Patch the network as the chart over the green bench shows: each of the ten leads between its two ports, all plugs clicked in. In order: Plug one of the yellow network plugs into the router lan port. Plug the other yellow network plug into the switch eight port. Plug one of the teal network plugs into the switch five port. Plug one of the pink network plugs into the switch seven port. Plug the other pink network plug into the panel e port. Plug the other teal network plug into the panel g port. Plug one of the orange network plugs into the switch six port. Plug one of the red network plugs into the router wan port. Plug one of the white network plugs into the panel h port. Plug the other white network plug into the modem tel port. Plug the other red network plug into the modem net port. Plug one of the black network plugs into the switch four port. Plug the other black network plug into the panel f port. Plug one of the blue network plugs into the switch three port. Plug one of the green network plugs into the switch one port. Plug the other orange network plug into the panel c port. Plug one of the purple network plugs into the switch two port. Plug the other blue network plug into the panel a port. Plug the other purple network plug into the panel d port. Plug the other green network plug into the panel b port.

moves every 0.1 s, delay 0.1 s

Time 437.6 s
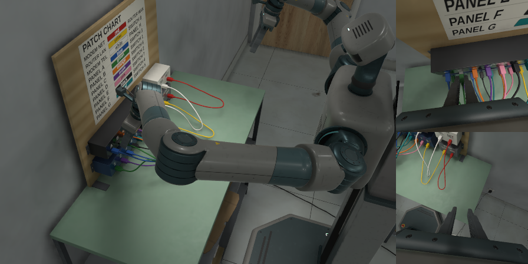C542 R566699598469595503510500599034e659670624 L443726478461591515535500594014e495649388

L495499501
L492499502
L491499502
L490499503
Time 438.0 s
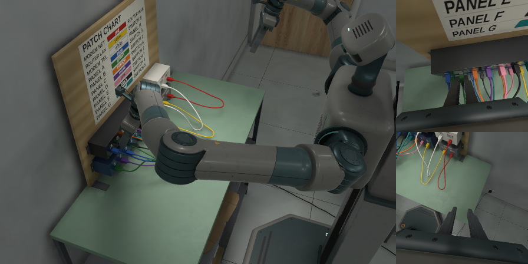C542 R567698598469595503510500599034e659670624 L442726478462591514535500593014e495650389

L489500503
hold
hold
hold
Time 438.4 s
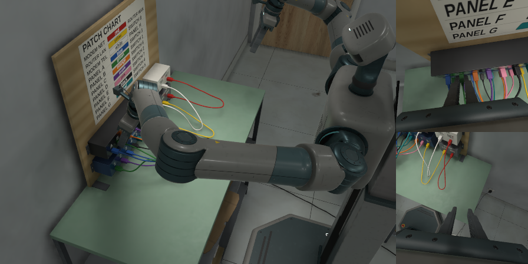C542 R567698598469595503510500599034e659670624 L441726479462591514535500594014e495650390

hold
L497500500
L500500499
L501500499
L501500499501500501510
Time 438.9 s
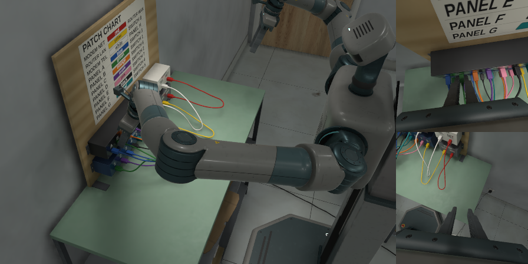C542 R566699598470595503510500599034e659670624 L441726479461591515535500594014e495650390

L501499499501500500509
hold
hold
hold
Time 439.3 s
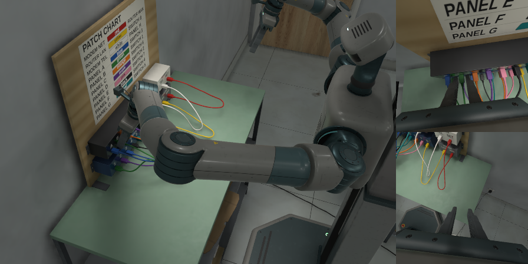C542 R566699598470595503510500599034e659670624 L441726479461591515535499594023e495650389

L503494498
L505489497
L507485497
L508484496
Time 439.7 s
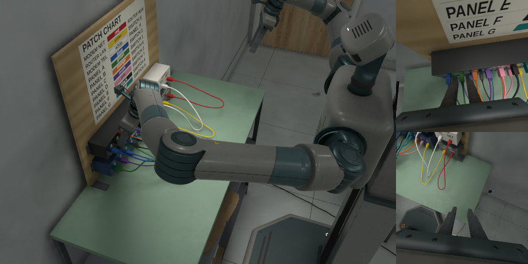C542 R566699598470595503510500599034e659670623 L442723479461591515535499594023e495649388

L506488497
hold
hold
hold
